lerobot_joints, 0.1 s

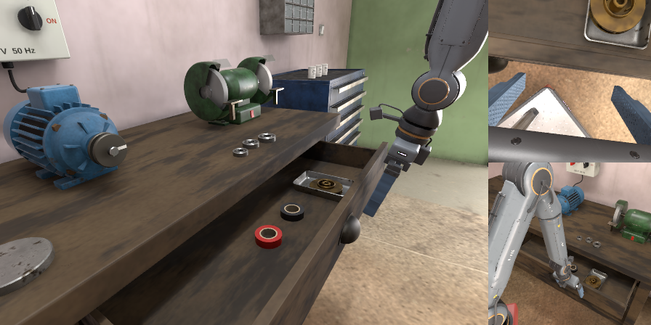R joints -37 30 141 0 -8 -8, 381 257 60, 22 17 -96, 70 -71 4, 128. Torso joints 632. Camera -143 657 409, 91 -13 -39, -16 -99 -5
{"j1.pos": -37.3, "j2.pos": 30.4, "j3.pos": 141.5, "j4.pos": 0.4, "j5.pos": -8.1, "j6.pos": -8.2, "grip.pos": 100, "t1.pos": 631.6}

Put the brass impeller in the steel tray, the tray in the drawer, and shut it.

{"j1.pos": -37.3, "j2.pos": 30.7, "j3.pos": 140.8, "j4.pos": -1.1, "j5.pos": -8.1, "j6.pos": -6.5, "grip.pos": 100, "t1.pos": 631.5}
